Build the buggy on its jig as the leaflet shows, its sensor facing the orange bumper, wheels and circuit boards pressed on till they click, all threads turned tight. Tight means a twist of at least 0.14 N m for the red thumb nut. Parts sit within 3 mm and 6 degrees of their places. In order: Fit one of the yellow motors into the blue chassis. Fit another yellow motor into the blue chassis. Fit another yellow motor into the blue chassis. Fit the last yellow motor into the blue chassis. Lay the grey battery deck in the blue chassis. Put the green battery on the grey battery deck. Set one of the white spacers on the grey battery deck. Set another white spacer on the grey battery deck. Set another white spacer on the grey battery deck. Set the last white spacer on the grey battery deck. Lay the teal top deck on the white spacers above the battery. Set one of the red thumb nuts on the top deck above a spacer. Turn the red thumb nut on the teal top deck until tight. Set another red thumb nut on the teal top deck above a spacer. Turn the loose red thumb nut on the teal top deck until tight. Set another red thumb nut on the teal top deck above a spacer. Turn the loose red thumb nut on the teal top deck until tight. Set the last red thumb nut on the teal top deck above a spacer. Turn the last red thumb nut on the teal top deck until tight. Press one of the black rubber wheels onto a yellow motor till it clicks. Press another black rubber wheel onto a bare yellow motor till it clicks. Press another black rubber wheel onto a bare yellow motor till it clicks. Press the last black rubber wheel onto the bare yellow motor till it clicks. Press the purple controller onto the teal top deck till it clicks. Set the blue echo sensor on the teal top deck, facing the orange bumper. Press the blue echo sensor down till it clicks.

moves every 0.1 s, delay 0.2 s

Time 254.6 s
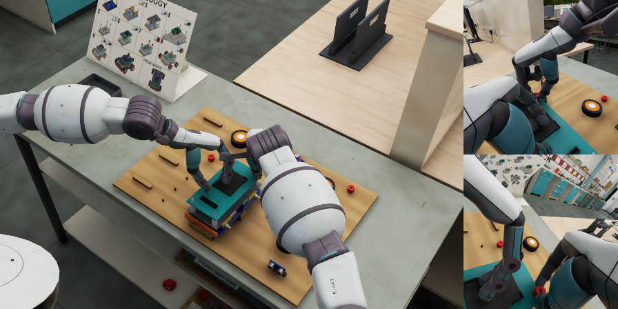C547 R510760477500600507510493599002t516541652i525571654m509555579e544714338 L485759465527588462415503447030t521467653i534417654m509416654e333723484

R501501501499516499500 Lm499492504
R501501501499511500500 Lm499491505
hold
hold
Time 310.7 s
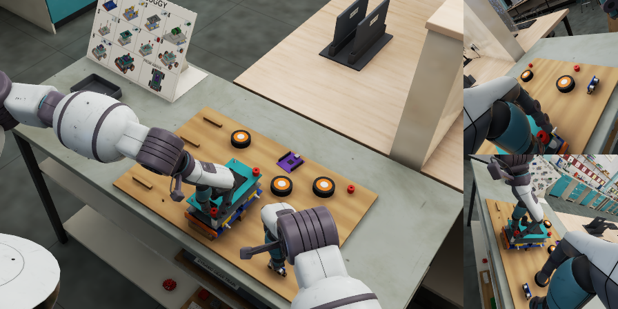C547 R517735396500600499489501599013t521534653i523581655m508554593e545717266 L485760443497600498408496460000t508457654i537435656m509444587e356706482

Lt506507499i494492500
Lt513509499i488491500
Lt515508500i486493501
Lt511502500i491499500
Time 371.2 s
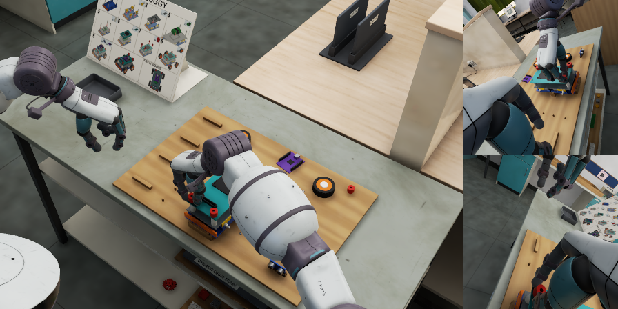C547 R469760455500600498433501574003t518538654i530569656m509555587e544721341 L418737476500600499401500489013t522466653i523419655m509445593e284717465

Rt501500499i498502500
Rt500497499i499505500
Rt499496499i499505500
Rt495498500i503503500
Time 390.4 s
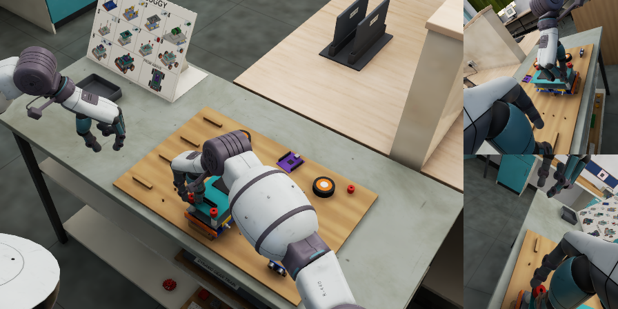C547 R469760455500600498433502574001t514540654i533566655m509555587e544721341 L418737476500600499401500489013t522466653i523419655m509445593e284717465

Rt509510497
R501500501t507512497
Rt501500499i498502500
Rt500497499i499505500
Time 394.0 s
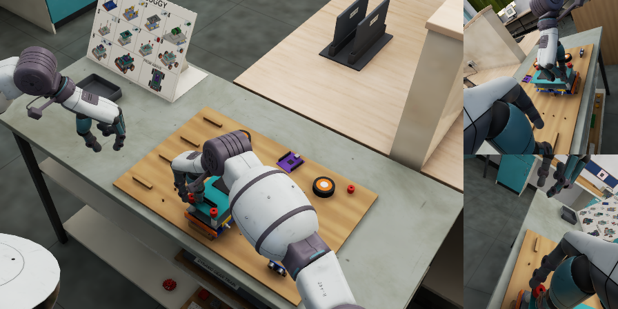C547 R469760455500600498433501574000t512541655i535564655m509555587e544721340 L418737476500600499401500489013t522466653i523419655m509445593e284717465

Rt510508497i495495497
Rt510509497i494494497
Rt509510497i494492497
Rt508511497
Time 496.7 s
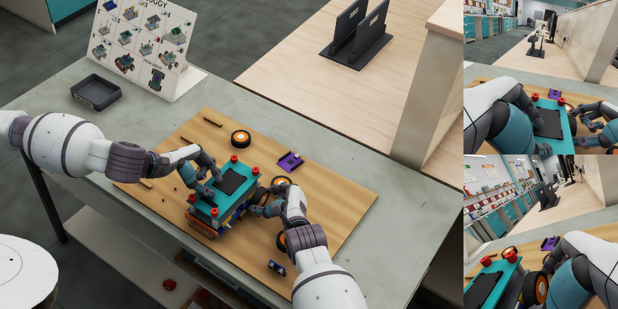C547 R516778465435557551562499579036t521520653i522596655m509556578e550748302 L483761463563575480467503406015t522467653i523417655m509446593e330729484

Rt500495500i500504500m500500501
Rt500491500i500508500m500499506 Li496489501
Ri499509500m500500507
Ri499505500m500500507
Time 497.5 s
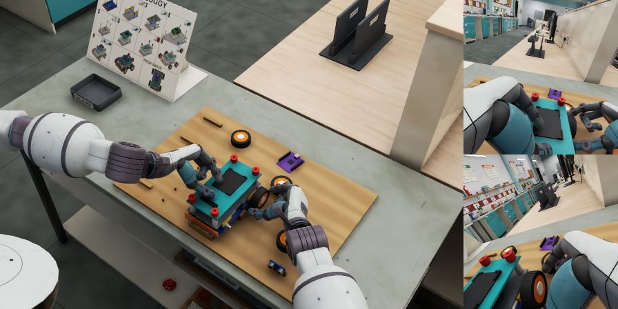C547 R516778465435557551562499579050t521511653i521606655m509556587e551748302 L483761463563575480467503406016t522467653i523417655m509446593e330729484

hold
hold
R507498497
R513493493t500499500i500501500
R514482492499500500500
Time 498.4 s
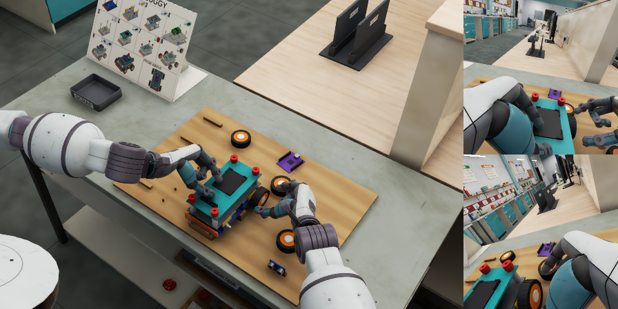C547 R521771461435557551562500579049t521511653i521605654m509554592e551745298 L483761463563575480467503406016t522467653i523417655m509446593e330729484

R503500491488497480500e502477504
R504501489486497476500e501476509
R504501489484496473500e500475513
R503503488483495472500e499474517
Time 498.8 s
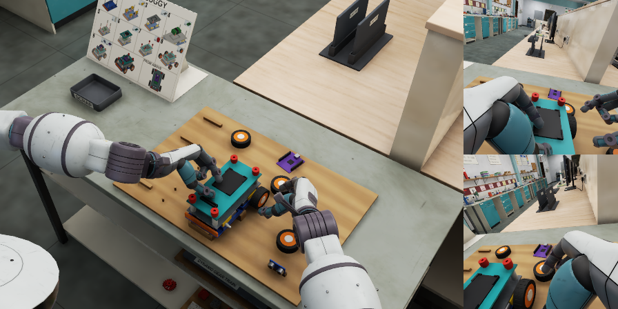C547 R522769457447574542559497581049t521511653i521605654m509554592e551738299 L483761463563575480467503406015t522467653i523417655m509446593e330730484

R503504488483495472500e499476518
R503505488483496472500e499477519
R503506488483496472500e498479521
R502505488483496472500e496477525
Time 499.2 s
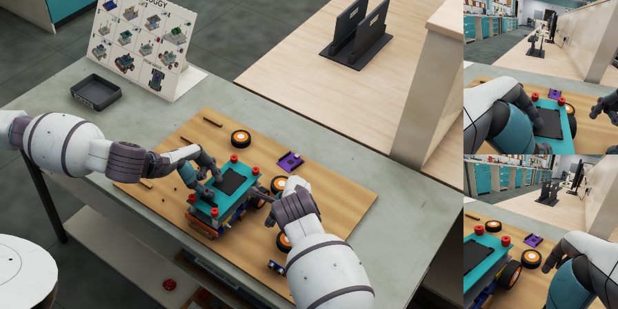C547 R525770450483597518551493586049t521511653i521605654m509554592e551726306 L483761463563575480467503406016t522467653i523417655m509446593e330730484

R502506488483496472500e495477526
R502508488483496472500e495480526
R503508488484496473500e494482526
R502508490485496477500
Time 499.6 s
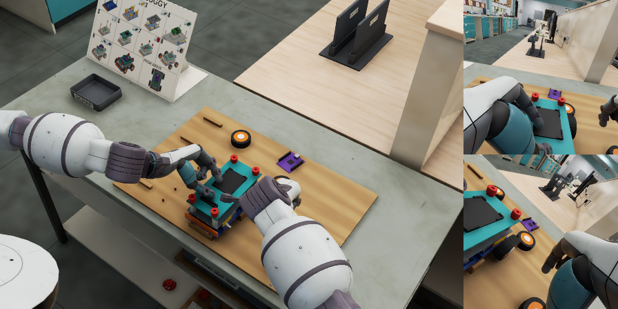C547 R528772443523597496544494590049t521511653i521605654m509554592e549717316 L483761463563575480467503406016t522467653i523417655m509446593e330729484

R502507492488497482500
R501510496492498488500 Li496490502
R501513499496499494500
R501511501
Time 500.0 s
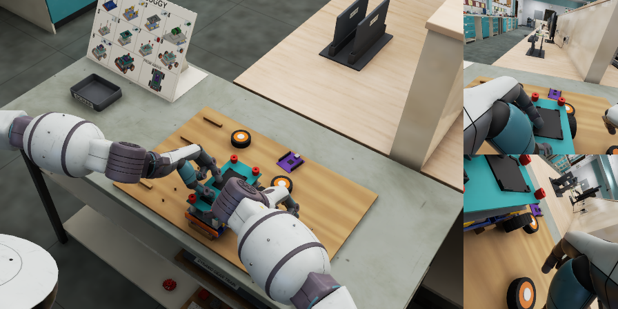C547 R530773438551584481538498592049t521511653i521605654m509554592e548713323 L483761463563575480467503406016t522467653i523417655m509446593e330729484

R501506501499500499500
hold
hold
R501507502 Li496489501
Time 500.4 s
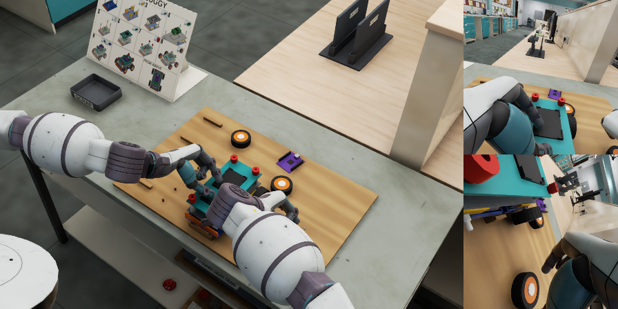C547 R530776437554582480537498593049t521511653i521605654m509554592e548714324 L483761463563575480467503406015t522467653i523417655m509446593e330729484

R501513502
R501516502
R501515502e500502502 Li496489500
R501510502e500500501
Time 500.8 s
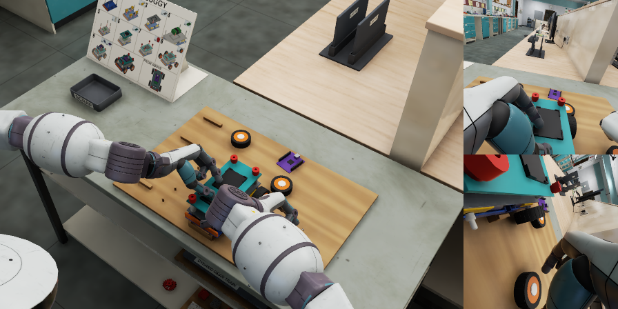C547 R530779437554582480537498593049t521511653i521605654m509554592e548716325 L483761463563575480467503406015t522467653i523417655m509446593e330729484

hold
hold
Rt500503500i500497500
Rt500506500i500494500
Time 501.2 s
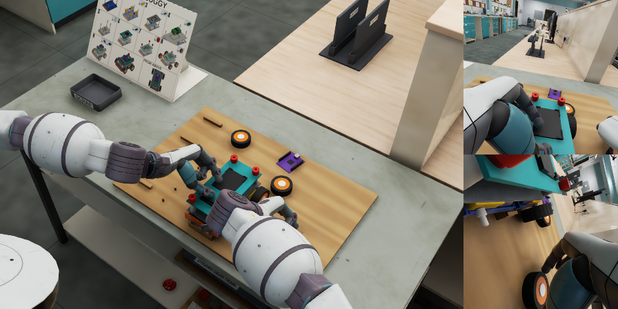C547 R530781437554582480537498593049t521511653i521605654m509554592e548716325 L484761463563575480467502406016t522467653i523417654m509446593e330729484

Rt500510500i500491500 Lt499499501
Rt500511500i501490500 Li496490502
Rt500511500i501490500
Rt500507500m500500499
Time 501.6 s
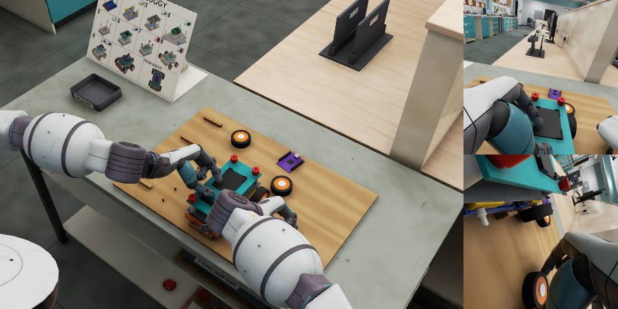C547 R530781437554582480537498593038t521518653i521598654m509554592e548716325 L483761463563575480467502406015t522467653i523416654m509446593e330729484

Rt501519497i502480497m500500496
Rt503532493i505468492 Lt499500499i496490501
Rt503533492i505467492m500500496
Rt503536491i505464490m500500496 Lt499501499
Rm500500496
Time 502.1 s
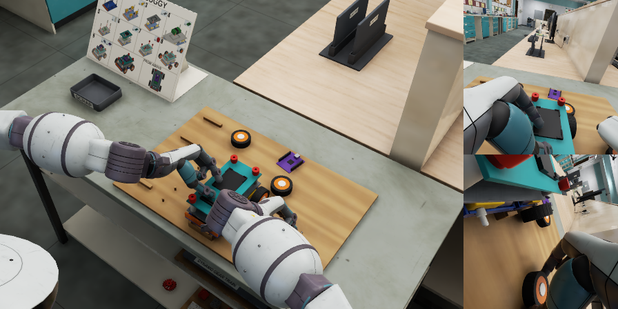C547 R530781437554582480537498593033t521521653i522594655m509554589e548716325 L483761463563575480467502406015t522466653i523417655m509446593e330729484

Rm500500496 Li496490501
Rm500500496
hold
Rm500500496
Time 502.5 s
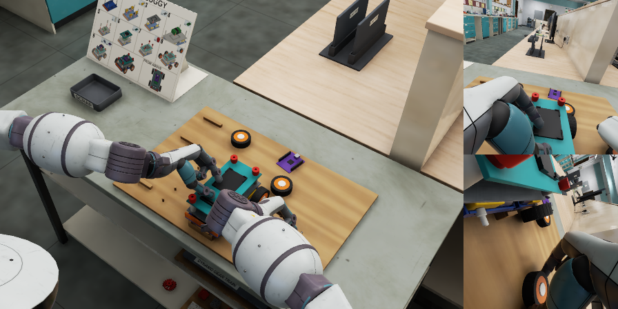C547 R530781437554582480537498593033t521521653i521594654m509554584e548716325 L483761463563575480467503406015t521467653i523417655m509446593e330729484

R501501501
R501495501 Lt500500501
R501488502500500501500m500501499
R499483502501500504500
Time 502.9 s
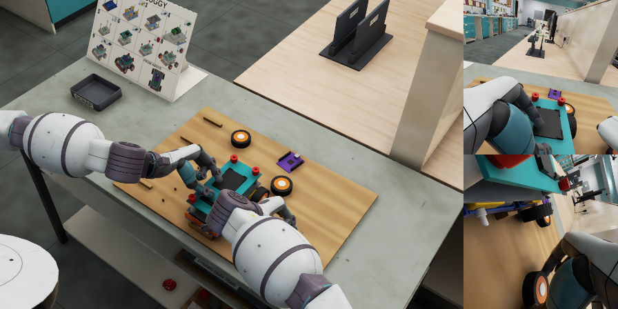C547 R530781437554582480537498593033t521521653i521594654m509554580e548716325 L483761463563575480467503406015t521467653i523417655m509446593e330729484

R497484501503501507500
R494489500507502512500e503500483
R491495500510503518500e505506476
R490498500513504523500e506513470
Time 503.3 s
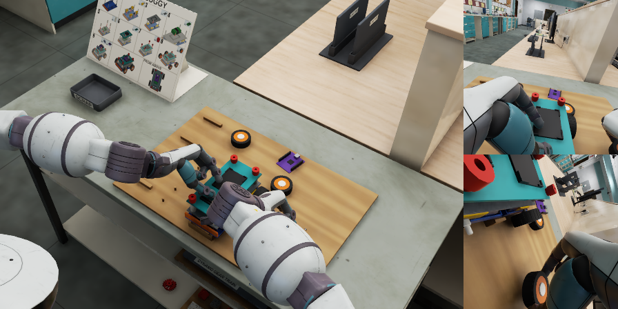C547 R529775437550585481538498593033t521521653i521594654m509555579e548714323 L483761463563575480467502406015t522467654i523417655m509446593e330729484

R488500500515504527500e506518465
R487500500516504528500
R487500499516505528500 Lt500500499
R487501499515505528500
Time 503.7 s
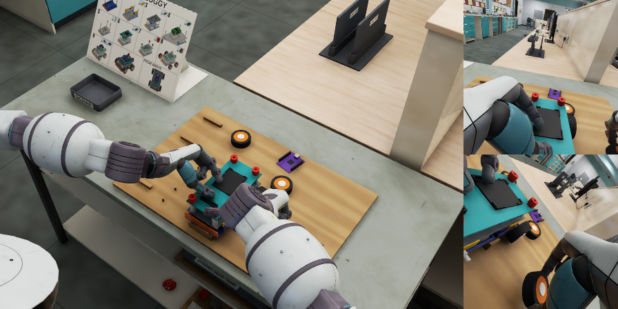C547 R523773437522598495543495590033t521521653i521594654m509555579e550719311 L483761463563575480467502406015t522467654i523417655m509446593e330729484

R487502499516504528500e501522461
R487502499516504529500e499519463
R487503498516505529500
R486504499516505528500
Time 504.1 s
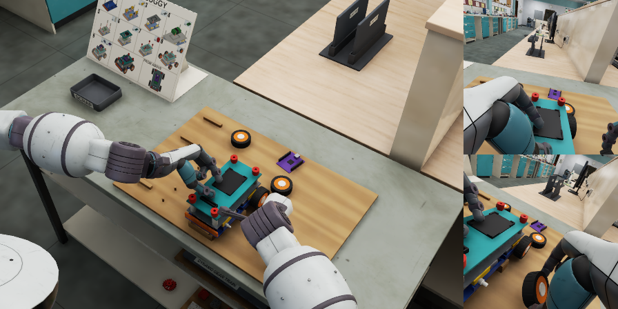C547 R515773437483597517551494586033t521521653i521594654m509555579e551727296 L483761463563575480467502406015t522467653i523417655m509446593e330729484

R485505499516504528500
R487504500514504525500
R490505500512503521500
R493509500508502515500e497511487
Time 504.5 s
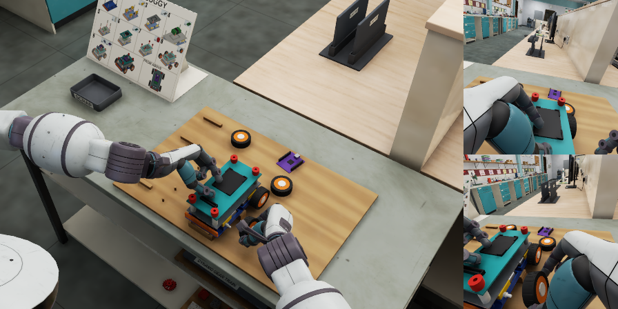C547 R506772437447574541559498581033t521521653i521594654m509555579e550738281 L483761463563575480467503406015t522467653i523417655m509446593e330729484

R495513501505501510500e498508494 Li496491501
R493515505e500508502
R492517508e501509507
R494511507
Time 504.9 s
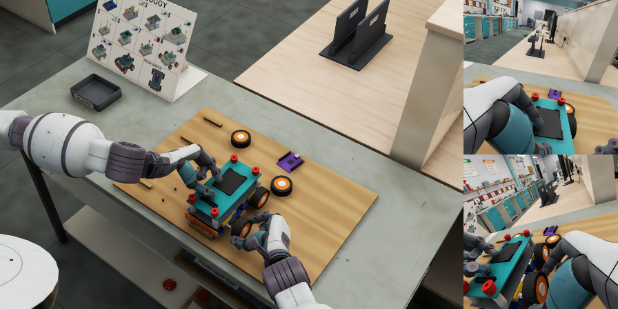C547 R502775437436558550561501579033t521521653i521594654m509555579e549742278 L483761463563575480467503406015t522467653i523417655m509446593e330729484

hold
R501502501
hold
Li496490501
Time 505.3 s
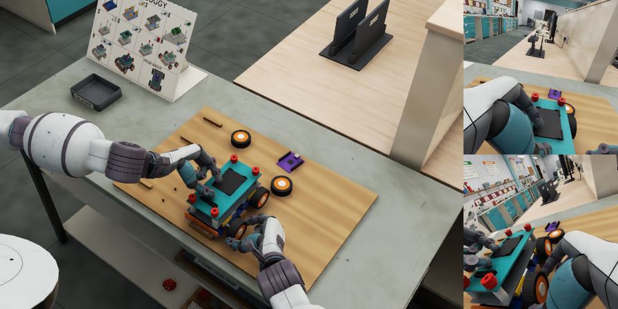C547 R500778439435558550561501579033t521521653i521594654m509555579e549744280 L483761463563575480467503406015t522467653i523417655m509446593e330729484

R500502502501499501500
R499502502501498501500
R499502503
R498502504
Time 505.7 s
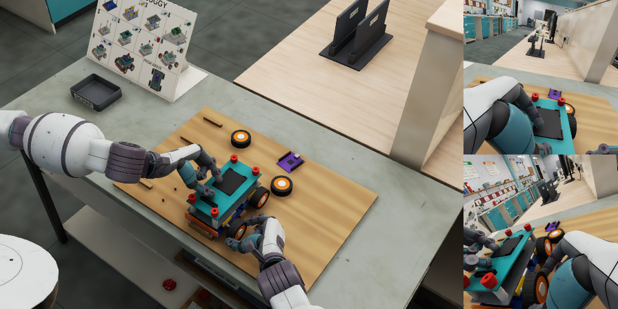C547 R500778439435557550561500579033t521521653i521594654m509555579e549744280 L483761463563575480467503406015t522467653i523417655m509446593e330729484

R497502504t504536491
R497502504
R497502505
R497502505
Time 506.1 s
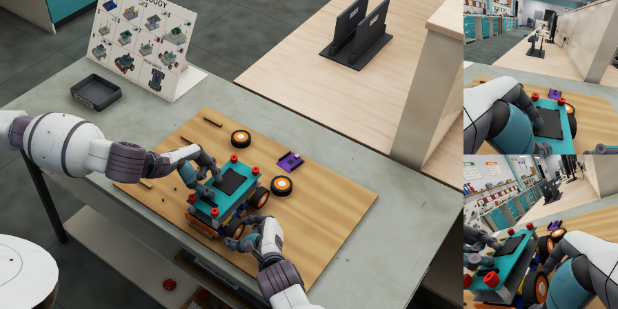C547 R498778440434557549560500580033t521521653i521594654m509555579e549745281 L483761463563575480467503406015t522467653i523417655m509446593e330729484

R497502504
R498502504 Li496490502
R499502503
hold
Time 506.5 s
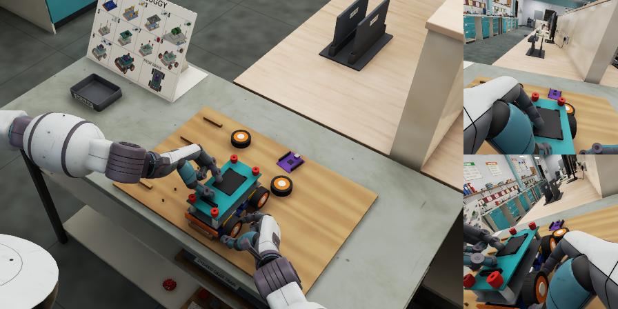C547 R497778441434557549560500580033t521521653i521594654m509555579e549745282 L483761463563575480467503406015t522467653i523417655m509446593e330729484

Li496490501
hold
R499502503
R497502504
R495502506
R494502507500499501500
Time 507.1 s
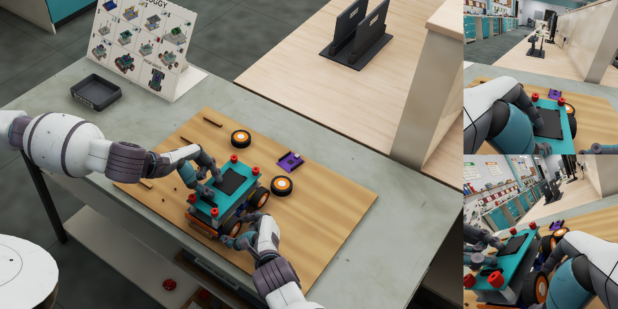C547 R497778441434557549560500580033t521521653i521594654m509555579e549746283 L483761463563575480467503406015t522467653i523417655m509446593e330729484

R494502507
R493502507 Li496490500
R493502507
R493502507
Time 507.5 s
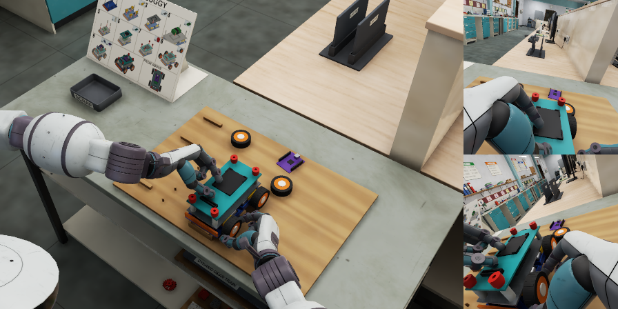C547 R496778442434557549560501580033t520521653i521594654m509555579e550746284 L483761463563575481468503405015t522467653i523417655m509446593e330729484

R492503507
hold
R492503508
Li496491502
hold
R492503507
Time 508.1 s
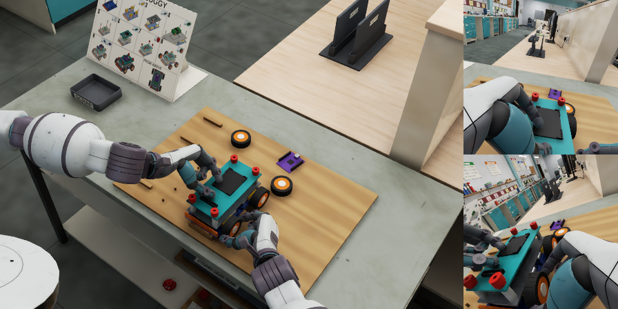C547 R496778442434557549560501580033t519521653i521594654m509555579e550746284 L484761463563575481468503405015t522467653i523416655m509446593e330729484

Li497492501
hold
R495503506
R497503504
R499503502
R501503501 L501513502i496491501
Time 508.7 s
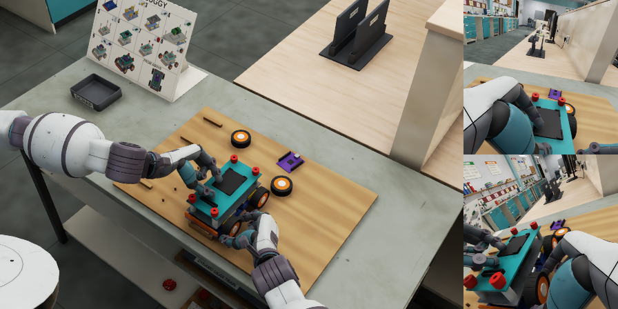C547 R496778442434557549560501580033t519521653i521594654m509555579e550746284 L483761463563575481468503405015t522467653i523417655m509446593e330729484

R502502500
R504502499t503536491
R505502498
hold
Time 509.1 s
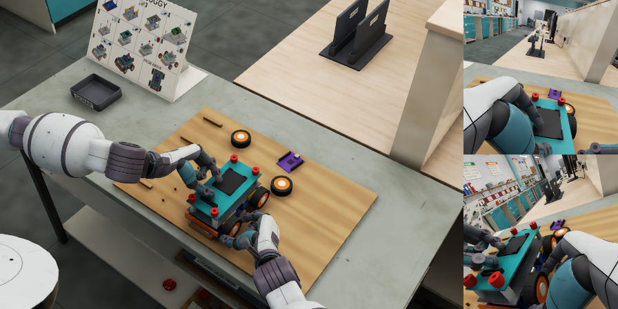C547 R496778441434556549560501580033t521521653i521594654m509555579e549746283 L483761463563575480467503406015t522467653i523417655m509446593e330729484

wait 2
R503502500
hold
Rt501536491
hold
R501502501500500500500
hold
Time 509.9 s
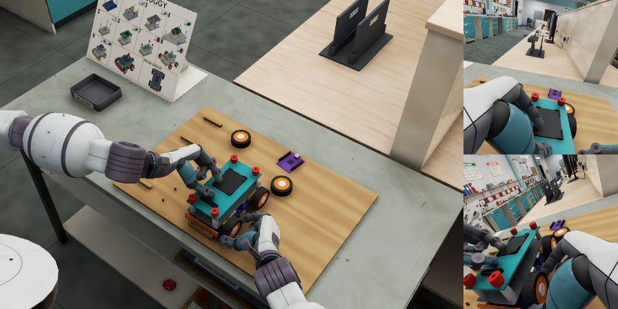C547 R497778441434556549560500580033t521521653i521594654m509555579e549746282 L483761463563575480467503406015t522467653i523417655m509446593e330729484

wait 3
R501502501
Rt500536491i506465491
hold
hold
